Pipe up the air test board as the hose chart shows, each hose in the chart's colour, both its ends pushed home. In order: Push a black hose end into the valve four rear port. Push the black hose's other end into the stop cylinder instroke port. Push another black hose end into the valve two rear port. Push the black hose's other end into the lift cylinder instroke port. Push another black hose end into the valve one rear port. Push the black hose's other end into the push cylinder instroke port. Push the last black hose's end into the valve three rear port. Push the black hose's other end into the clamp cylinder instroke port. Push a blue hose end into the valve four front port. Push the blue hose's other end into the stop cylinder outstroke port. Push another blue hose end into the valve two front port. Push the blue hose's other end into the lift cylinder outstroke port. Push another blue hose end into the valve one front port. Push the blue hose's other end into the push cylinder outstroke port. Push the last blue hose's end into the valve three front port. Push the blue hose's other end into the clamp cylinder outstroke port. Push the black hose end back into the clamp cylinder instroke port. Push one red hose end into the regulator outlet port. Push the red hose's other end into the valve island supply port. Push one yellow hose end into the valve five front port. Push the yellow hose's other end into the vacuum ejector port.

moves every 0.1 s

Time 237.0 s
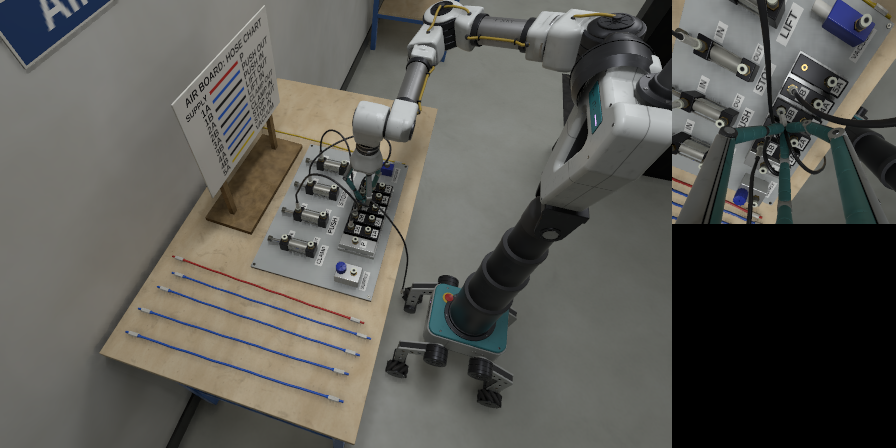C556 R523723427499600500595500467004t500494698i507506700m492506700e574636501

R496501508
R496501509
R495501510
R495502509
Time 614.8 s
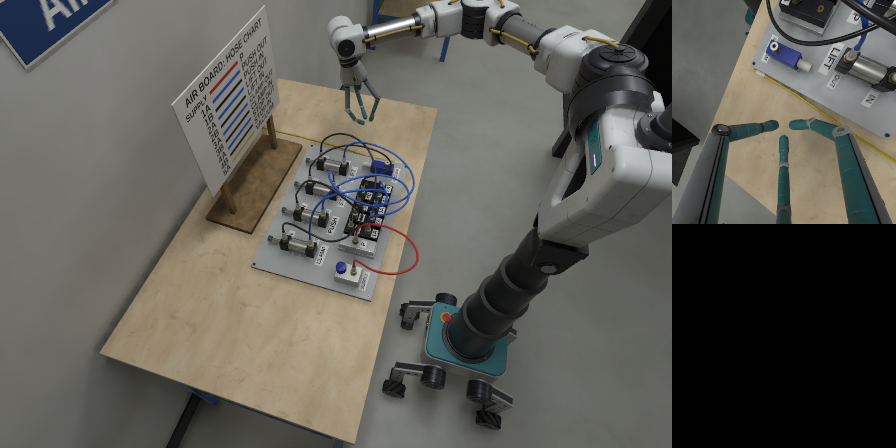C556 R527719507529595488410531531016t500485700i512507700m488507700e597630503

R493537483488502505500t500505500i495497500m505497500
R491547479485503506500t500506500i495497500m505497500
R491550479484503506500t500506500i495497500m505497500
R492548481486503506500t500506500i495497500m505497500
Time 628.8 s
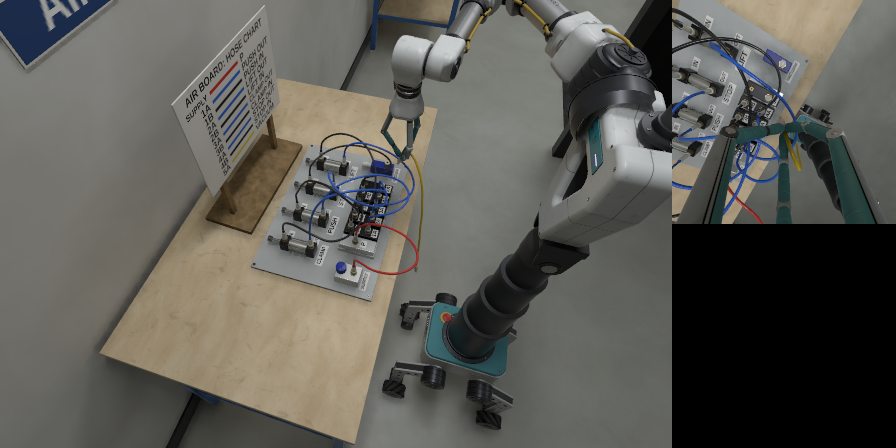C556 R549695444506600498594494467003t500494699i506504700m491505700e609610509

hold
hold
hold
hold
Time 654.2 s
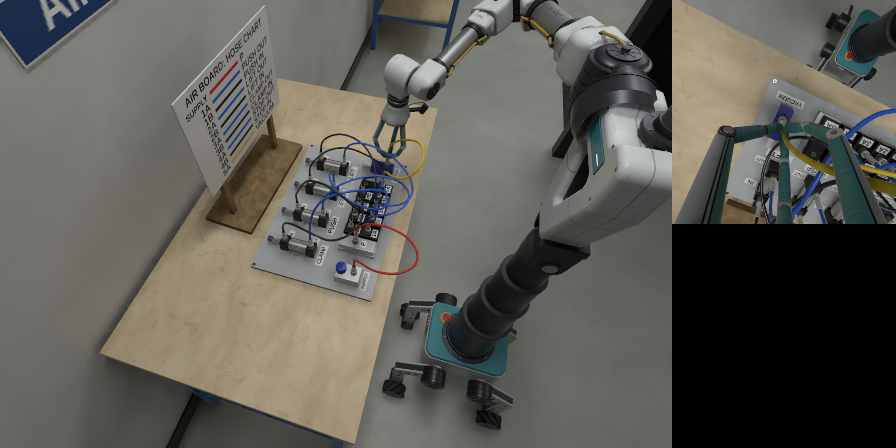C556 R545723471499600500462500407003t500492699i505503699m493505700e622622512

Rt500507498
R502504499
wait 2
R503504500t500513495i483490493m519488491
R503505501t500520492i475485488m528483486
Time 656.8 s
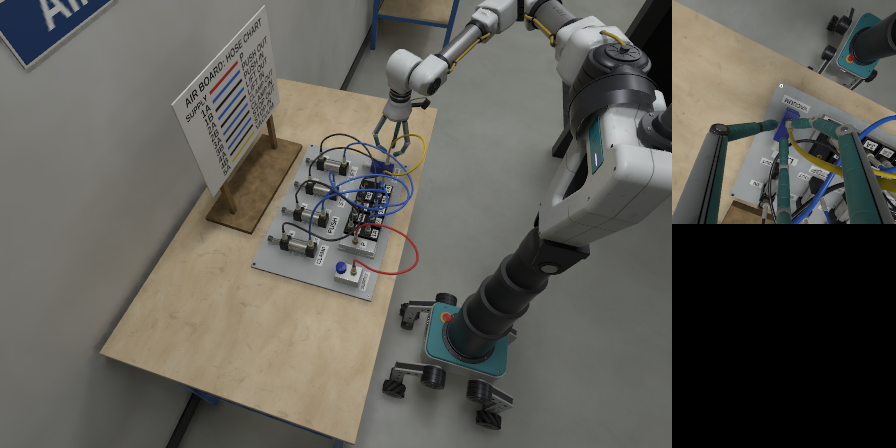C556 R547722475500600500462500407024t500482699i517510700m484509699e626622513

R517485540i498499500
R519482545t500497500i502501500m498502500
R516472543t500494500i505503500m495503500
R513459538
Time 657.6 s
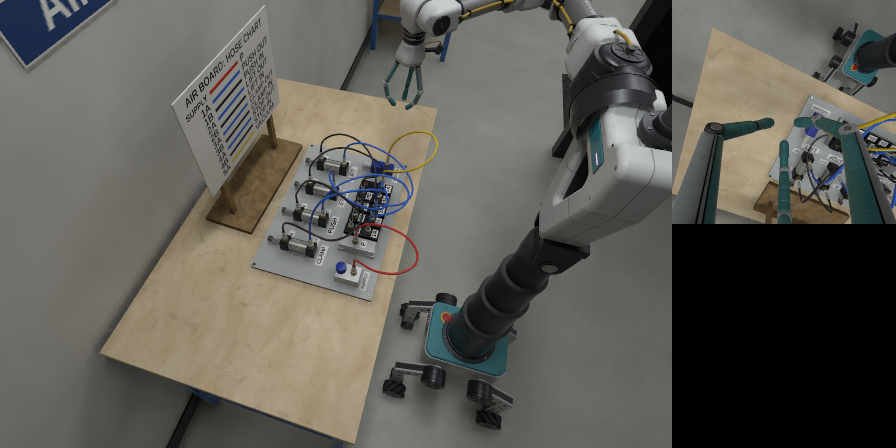C556 R554692501499600500462500408035t500476699i521512700m480512699e645617513

R500431515
R501442512
R501459508e497490499
R500474505e498490499
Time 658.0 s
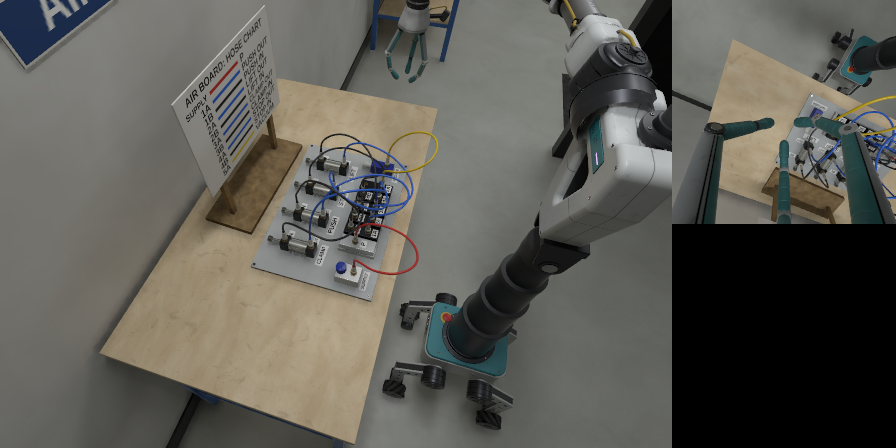C556 R554673505499600500462500407035t500476699i521512700m480512700e645613513

R500487502500500499500e499494500
hold
hold
hold
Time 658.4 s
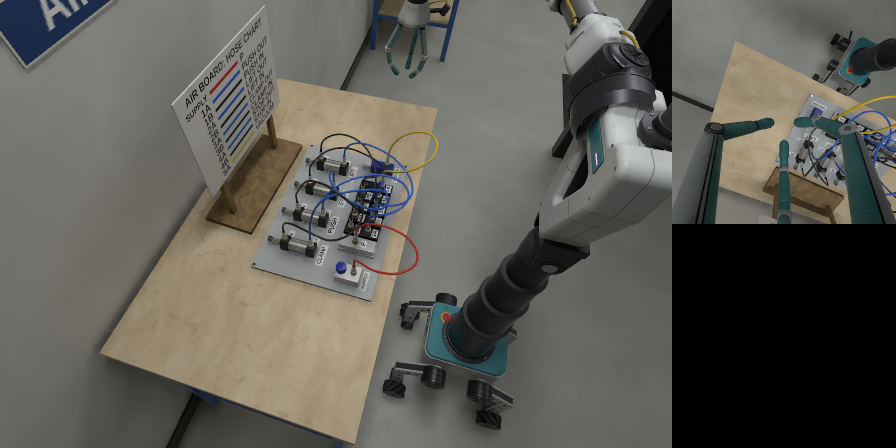C556 R554672506500600500462500407035t500476699i521512700m480512700e645612513

hold
hold
hold
hold
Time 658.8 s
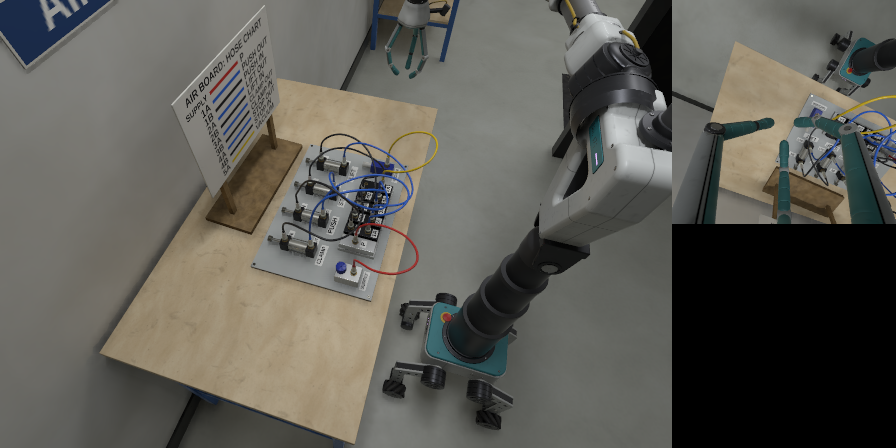C556 R554672506500600500462500407035t500476699i521512700m480512700e645612513

hold
hold
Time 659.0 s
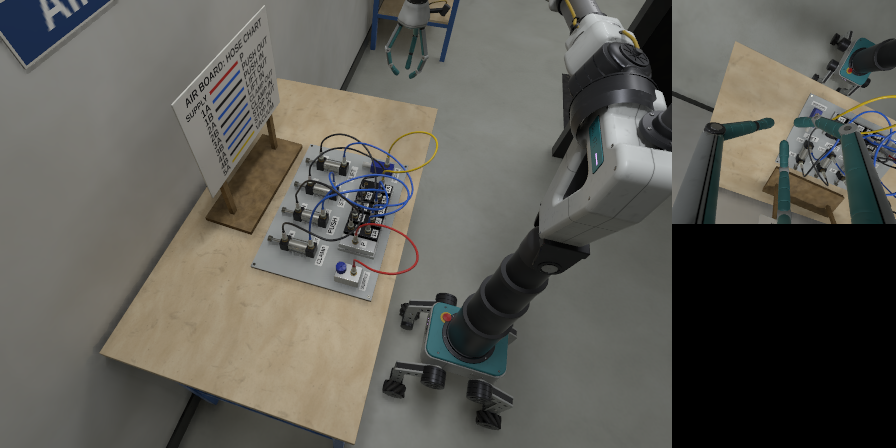C556 R554672506500600500462500407035t500476699i521512700m480512700e645612513

hold
R501498498
done
